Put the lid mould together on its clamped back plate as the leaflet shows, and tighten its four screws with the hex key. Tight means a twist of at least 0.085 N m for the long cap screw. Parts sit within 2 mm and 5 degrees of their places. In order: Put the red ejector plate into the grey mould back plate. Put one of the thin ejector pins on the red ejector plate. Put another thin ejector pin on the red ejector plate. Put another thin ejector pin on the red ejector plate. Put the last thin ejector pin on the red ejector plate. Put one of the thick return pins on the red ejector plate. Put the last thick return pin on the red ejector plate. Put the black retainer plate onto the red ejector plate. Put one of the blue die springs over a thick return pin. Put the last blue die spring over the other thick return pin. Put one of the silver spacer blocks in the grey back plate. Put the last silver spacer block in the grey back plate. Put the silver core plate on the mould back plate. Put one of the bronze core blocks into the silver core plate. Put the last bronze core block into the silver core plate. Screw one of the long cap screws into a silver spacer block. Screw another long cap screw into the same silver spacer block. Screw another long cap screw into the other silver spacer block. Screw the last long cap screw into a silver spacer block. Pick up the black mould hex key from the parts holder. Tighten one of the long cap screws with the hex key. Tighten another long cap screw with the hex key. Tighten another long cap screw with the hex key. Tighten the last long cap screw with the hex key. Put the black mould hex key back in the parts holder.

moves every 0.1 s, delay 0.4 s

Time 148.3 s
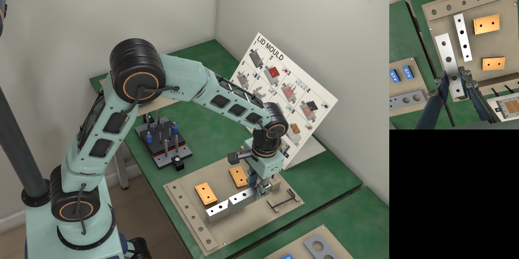C547 R544721410502600501451500587023e473603391

R465499542
R466499542
R466499541
R465499542
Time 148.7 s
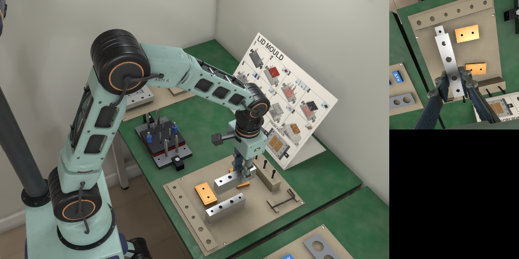C547 R533718424502600501451500587023e466600393

R465499542
R465499542
R466499541
R465499542
